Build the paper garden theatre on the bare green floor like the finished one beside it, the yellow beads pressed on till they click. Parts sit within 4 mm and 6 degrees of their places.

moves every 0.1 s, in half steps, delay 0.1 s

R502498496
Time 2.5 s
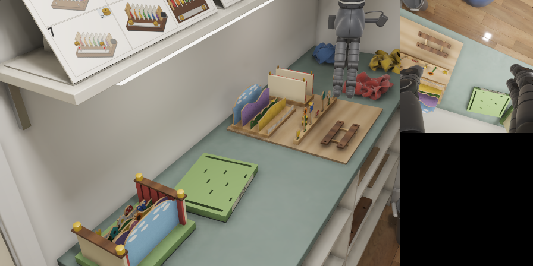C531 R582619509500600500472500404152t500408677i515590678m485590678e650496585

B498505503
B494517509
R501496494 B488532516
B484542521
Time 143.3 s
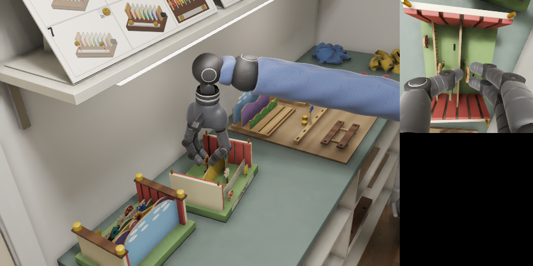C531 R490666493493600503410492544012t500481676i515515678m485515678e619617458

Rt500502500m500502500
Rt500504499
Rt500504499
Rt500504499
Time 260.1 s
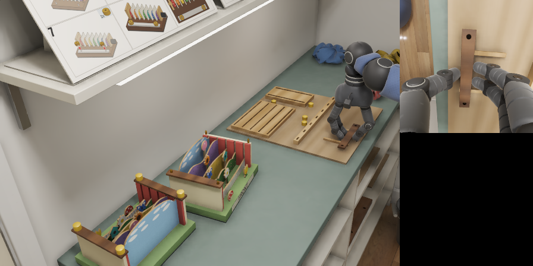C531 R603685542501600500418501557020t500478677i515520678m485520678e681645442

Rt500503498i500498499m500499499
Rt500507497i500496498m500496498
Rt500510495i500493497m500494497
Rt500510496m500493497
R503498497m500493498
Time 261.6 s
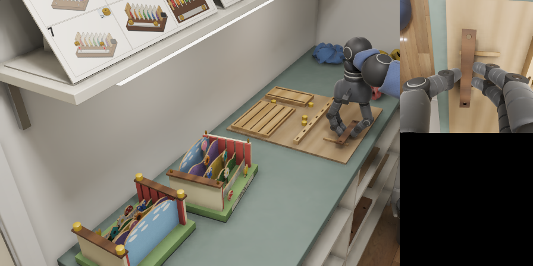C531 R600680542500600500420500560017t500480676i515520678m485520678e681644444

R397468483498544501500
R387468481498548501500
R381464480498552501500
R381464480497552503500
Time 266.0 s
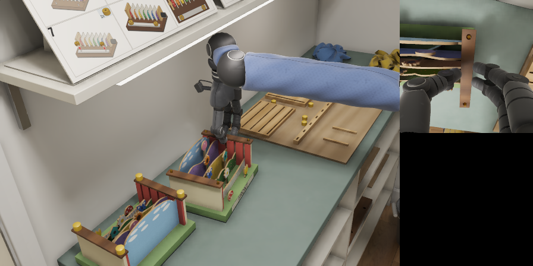C531 R504663516500600501546499589017t500480676i515520678m485520678e612609458

hold
hold
Rt500504499i500496499m500496499
Rt500501500i500500501m500500501
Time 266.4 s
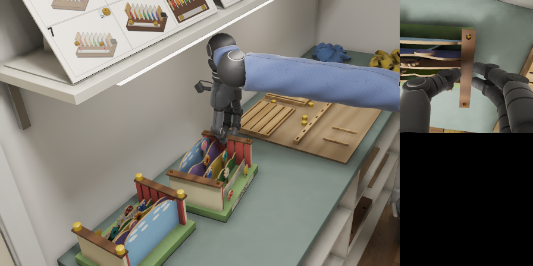C531 R504663516500600501546499589017t500479676i515519677m485520677e612609457

Rt500499500i500502500m500502500
Rt500497500i500503500m500503500
Ri500503499m500503499
hold
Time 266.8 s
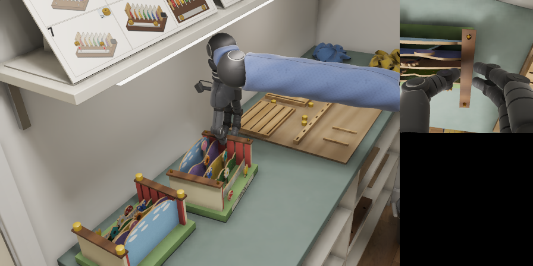C531 R504663516500600501546499589022t500477677i515522678m485522678e612609457

Rt500498500m500501500
Rm500501501
Ri500501501
Rt500499500
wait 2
R502480499
R504462499498500501500
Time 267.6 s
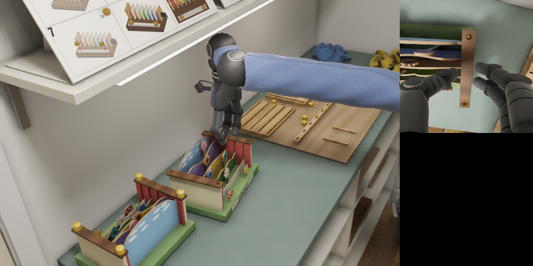C531 R504663516500600501546499589027t500474677i515524678m485524678e613609458

R508458504495500504500
R512466508492502506500
R518484516485504510500
R526498526477504513500t500504500i500495500m500495500
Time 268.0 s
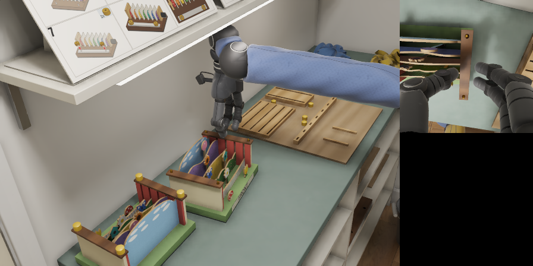C531 R505656517498600498546503589027t500474677i515524678m485524678e614609460

R539512536470504517500t500503499i500498499m500498499
R550514547468506518500t500506498i500495498m500495498
R565502555474510513500t500501500i500499500m500499500
R570488559485512507500t500503500i500497500m500497500
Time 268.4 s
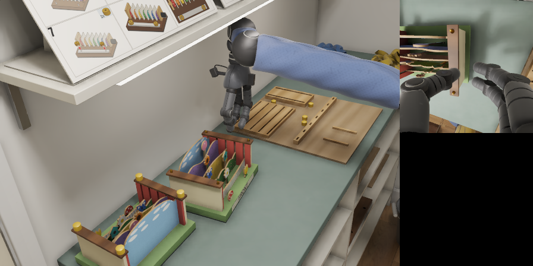C531 R512658525486597478547526584021t500478676i515521677m485521677e613610457

R572484560497512500500t500506498i500495499m500495499
R572494558505510493500t500500501i500499500m500500501
R577516561507510489500t500503499i500498499m500498499
R585534568507512489500t500498501i500501501m500501501
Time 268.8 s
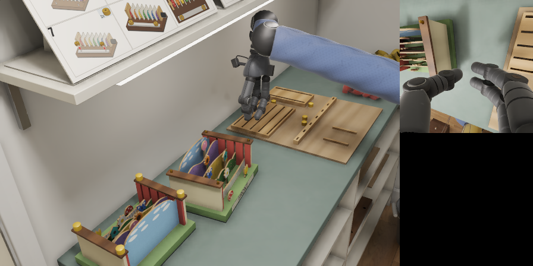C531 R526657537482595475553531579013t500482675i515517677m485517677e621613463

R593536574510514487500t500499501i500501501m500501501
R594526576513516487500t500498501
R598522578514516486500
R598524578516516487500e547498542
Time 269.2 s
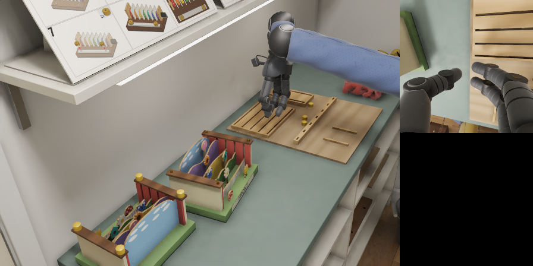C531 R544664552488598482563521574016t500480676i515519678m485519678e632616471

R596526574516516487500
R594530573516516487500
R586528569514514489500
R572528558512512490500
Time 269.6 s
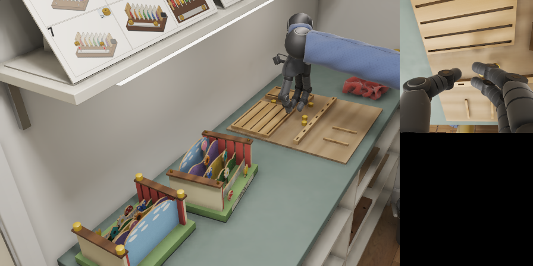C531 R567671571496600495574506567017t500480676i515519678m485519679e646617480

R545532533
R523532512505502496500
R507520499
hold
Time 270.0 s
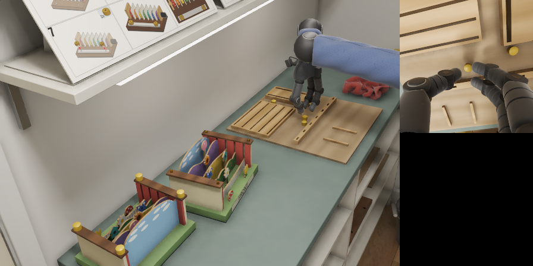C531 R575678577499600499577501564017t500480676i515519678m485519679e646618479

hold
hold
R500506497
R497518497503502500500
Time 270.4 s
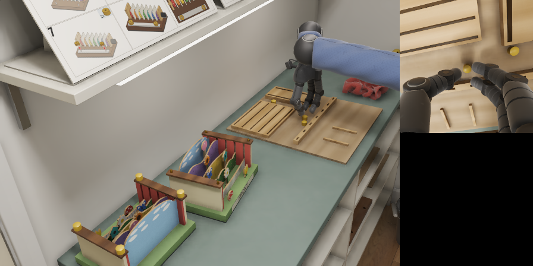C531 R575679577500600500577500564017t500480676i515519678m485519679e646618479

R499526496
R500522497
R503512497500500500500
hold
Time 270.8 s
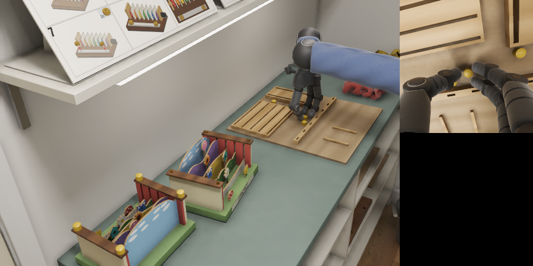C531 R574685577500600500577500564017t500480676i515519678m485519678e643618476

hold
Rt500504500i500496500m500495500
Ri500495500m500494500
Rt500504500i500495500
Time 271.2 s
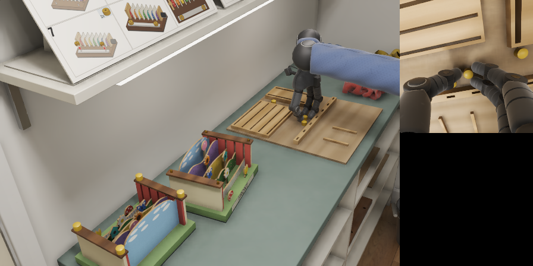C531 R574685577500600500577500564011t500482676i515516678m485516678e643618476

Rt500504500i500495500m500494500
Rt500505500i500495500m500494500
Rt500499500i500495500m500499499
Rt500501500i500499500m500497499
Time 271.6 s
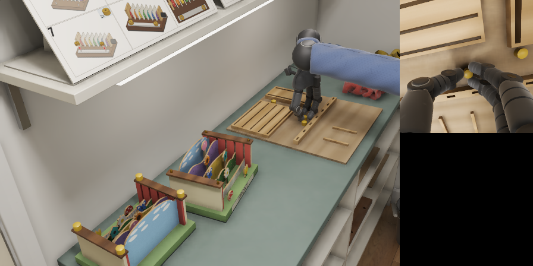C531 R574685577500600500577500564006t500484677i515512678m485513679e643618476

Rt500506497i500497498m500494497
Rt500511496i500495497m500491497
Rt500513494i500492496m500489496
Rt500512495
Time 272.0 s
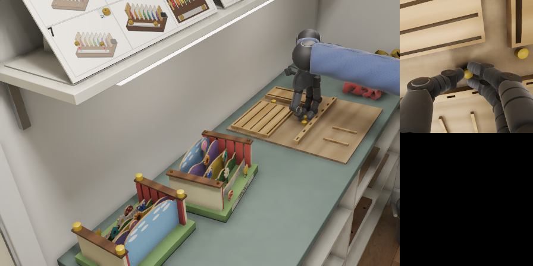C531 R574685577500600500577500564004t500485676i515511678m485513678e643618476

hold
hold
R503482497500498500500
R501468494500494500500
R494462489501484502500
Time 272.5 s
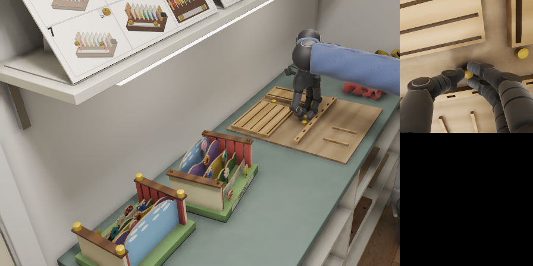C531 R574683577500600500576500564003t500486676i515510677m485512678e645619477

R488468479501472504500
R475472466501456504500
R468474457503442503500
R464474449504434505500
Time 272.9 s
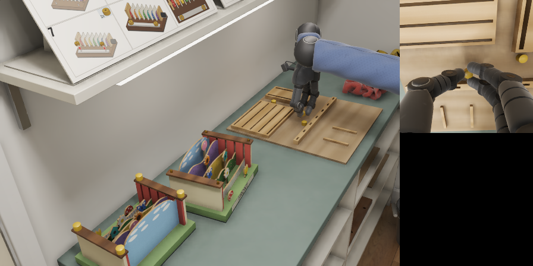C531 R571678573498600501563500578003t500486676i515510677m485512678e647621475

R461472444505430506500
R460470440505428506500
R457468440507426505500
R460468440507426505500
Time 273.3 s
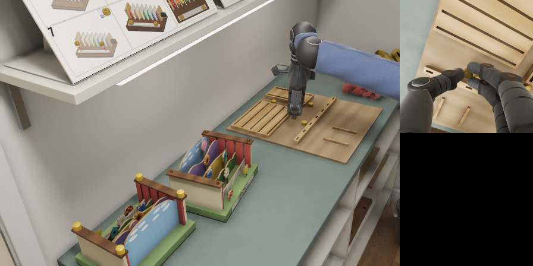C531 R562673562495600503517498598003t500486676i515510677m485512678e649626467

R458468441508426504500
R459468443508428504500
R458470439508426504500
R460472440508426504500
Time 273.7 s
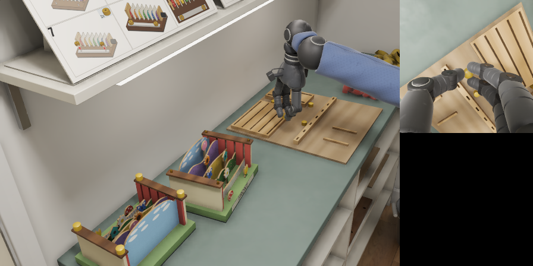C531 R553667550491599505465492593003t500486676i515510677m485512678e648630459

R458474439510428502500
R457472440512428503500
R457472440512428503500
R458466441512428503500i500494498
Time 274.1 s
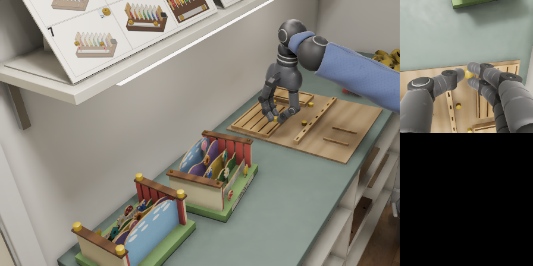C531 R543662537487599506422486562003t500486676i515510677m485512678e646633450

R461464442511428501500
R461462442513428500500
R458464441512426498500
R452474444512428498500
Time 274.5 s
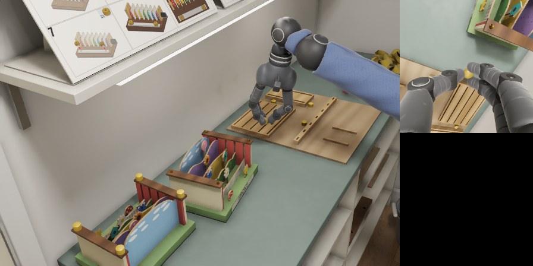C531 R534655525483598507402482512003t500486676i515510677m485512678e641634442

R446486446513428497500
R446500449512428496500
R448508455511428491500
R458508467507430487500
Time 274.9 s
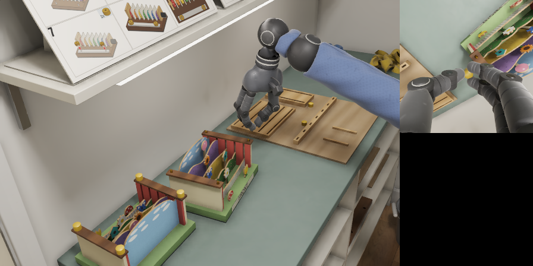C531 R522653513483598507412488454003t500486676i515510677m485512678e632631436

R472506479503434482500
R484502487498442481500
R494500492496450483500
R500496497497462487500
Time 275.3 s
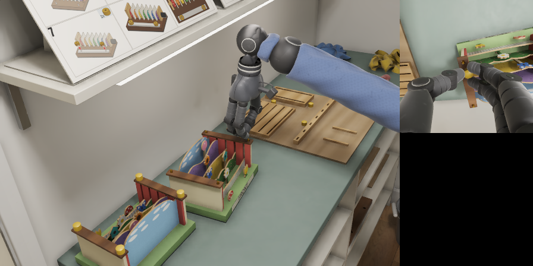C531 R516656509493600503441498420003t500486676i515510677m485512678e623625438

R502494499497474490500
R502494499498486494500
hold
hold
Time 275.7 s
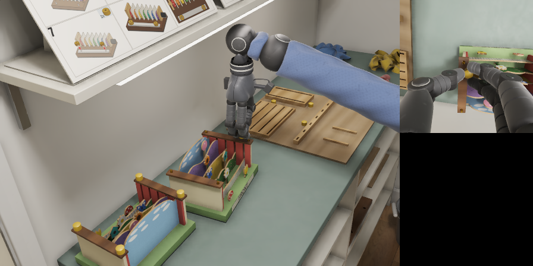C531 R516655509500600500455500411003t500486676i515510677m485512678e620623439

R516498500
R527498502
R527498502
R518496501
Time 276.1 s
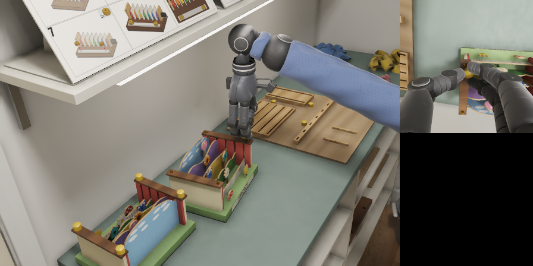C531 R518656509500600500455500411003t500486676i515510677m485512678e622624438

R510498500
R506500501
R503502500
R504502499
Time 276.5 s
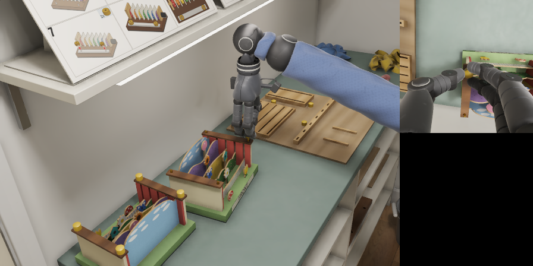C531 R520656510500600500455500411003t500486676i515510677m485512678e623625438

R503502497
R503502497
R502502499
R502502499
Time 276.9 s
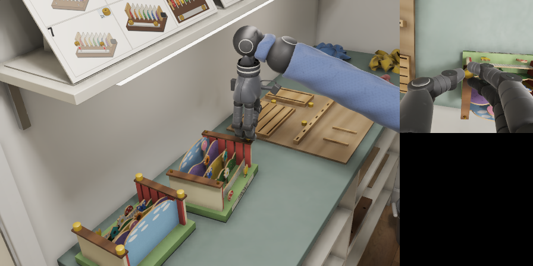C531 R521657510500600500455500411003t500486676i515510677m485512678e623625438

R502500499
hold
hold
R503498497m500489495
R503502497
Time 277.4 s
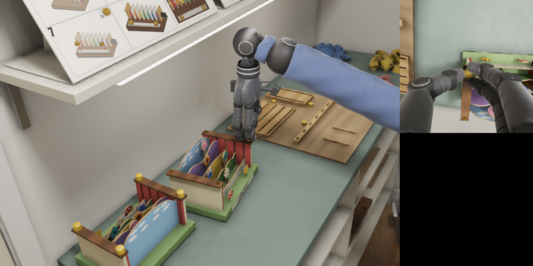C531 R520658510500600500455500411003t500486676i515510677m485512678e624625438

R503506497
R503508497
R503510497
R503514497
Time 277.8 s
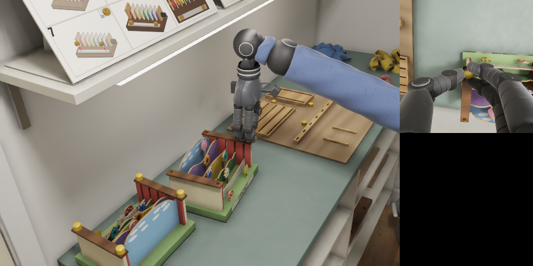C531 R521659510500600500455500411003t500486676i515510677m485512678e624626438

R503518497
R505520496
R505520496
hold
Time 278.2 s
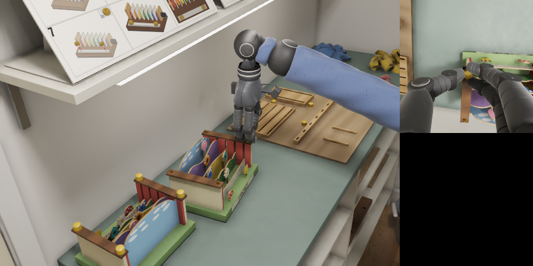C531 R521660510499600501455500411002t500486676i515509677m485512677e624626438

R505514496
R503506497
R503500497
R503494497t500508497m500493498
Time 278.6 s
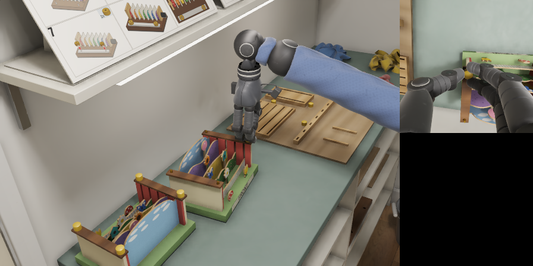C531 R520660510499600500455500411003t500486676i515510677m485512677e624626438

R503494497t500503499i500498499m500497499
R503494497t500499500i500500499m500500499
Rt500498500i500502499m500501499
R503494497t500497500i500503500m500502500
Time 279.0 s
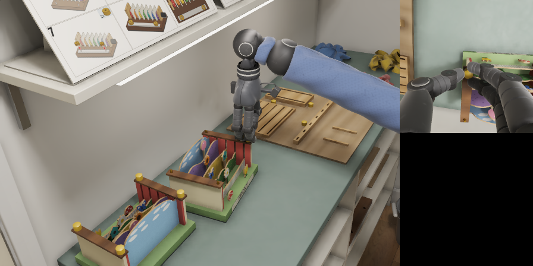C531 R520659510500600500455500411005t500484676i515511677m485513678e624626438

Rt500496500i500504500m500503500
Rt500496500m500503500
Rt500498500
hold
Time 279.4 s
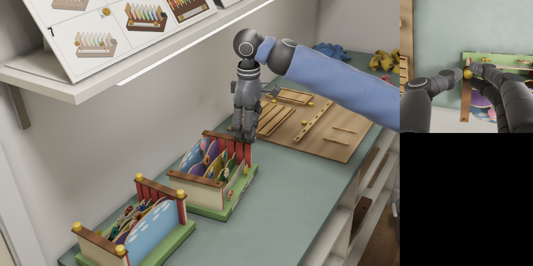C531 R521659510500600500455500411012t500481676i515514677m485516677e624626438

hold
hold
hold
Ri500502500
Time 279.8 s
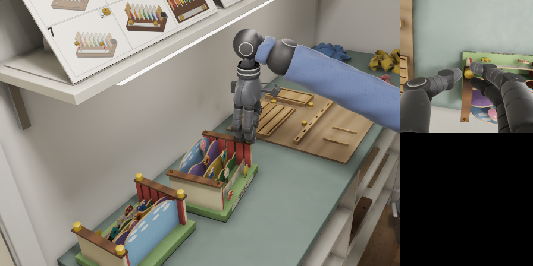C531 R521659510500600500455500411014t500480676i515515677m485517677e624626438

Ri500503501m500501500
R503488497t500499500i500503501m500502500
R503474497
R505466496i500502500e495494509
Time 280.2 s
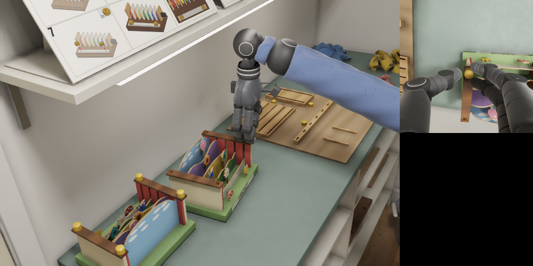C531 R521658510500600500455500411016t500480676i515517678m485518677e623625438

R507468492501500502500i500502500
R514484486504500505500
R521498478503502507500
R533516471506502511500
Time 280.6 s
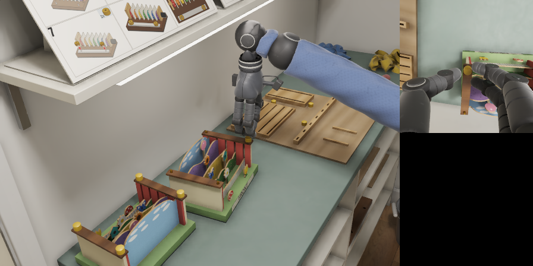C531 R522653509498600501455500411017t500479676i515519678m485519677e625626437

R544530465507504515500
R551534477507506515500
R552524497503508510500
R551510528501510504500
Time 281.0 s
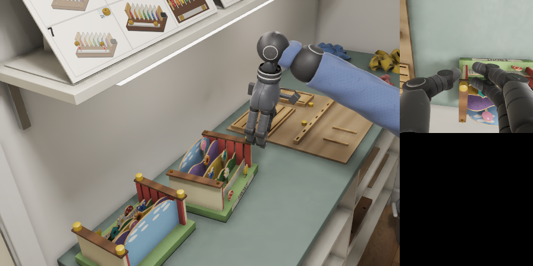C531 R529659503489599506452500412018t500479676i515519678m485519677e637635428

R550500560496514498500
R555502584496516495500
R560512598496518495500
R568520604496522495500
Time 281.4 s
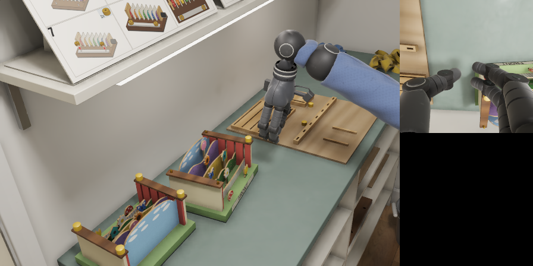C531 R540661514489599506444498417018t500479676i515520678m485519677e641637430

R570518606496522495500
R568516610496522495500
R566520608496522495500
R565522610497522493500
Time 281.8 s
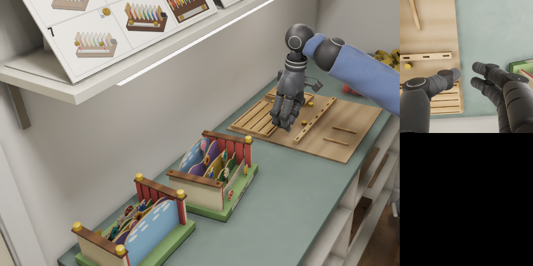C531 R555666539493600503431497428018t500479676i515520678m485519677e643634445

R565522610497522493500
R561524602498520494500
R555526591498518494500
R541528564501512494500
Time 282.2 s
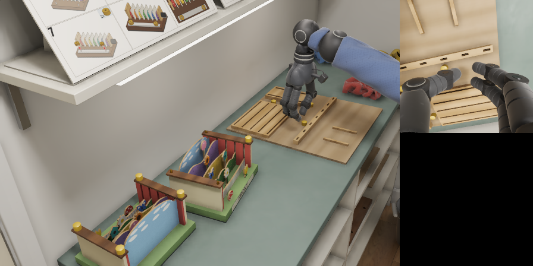C531 R568672561498600500421498439018t500479676i515520678m485519677e646629460

R524532537502508496500
R510528510
hold
hold
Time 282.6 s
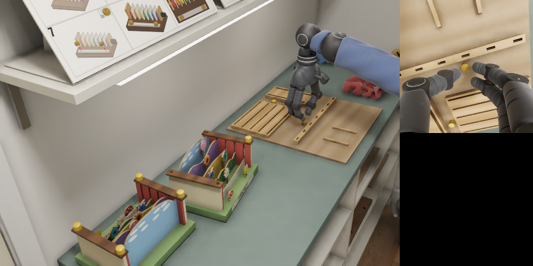C531 R572679569500600500418500443018t500479676i515520678m485519677e649628464

hold
hold
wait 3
R500498497
hold
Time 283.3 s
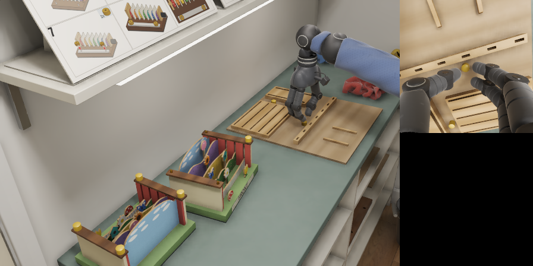C531 R572678569500600500418500443018t500479676i515520678m485519677e649628464

hold
hold
R503502503498500501500
R503510507
R502514506
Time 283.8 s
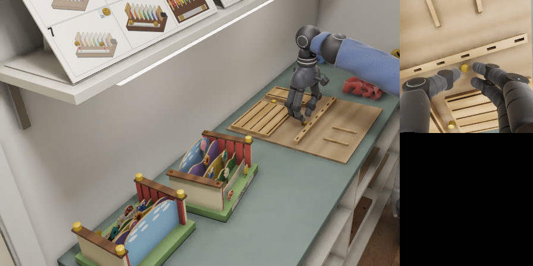C531 R572680569500600500418500443018t500479676i515520678m485519677e648628464

R503518503
R501518502
R502516499
hold
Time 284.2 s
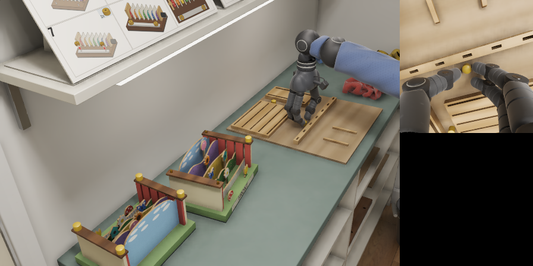C531 R572684570500600499418500443018t500479676i515520678m485519677e649628465

R503500497
hold
Rt500504500i500496500m500497500
Rm500497501
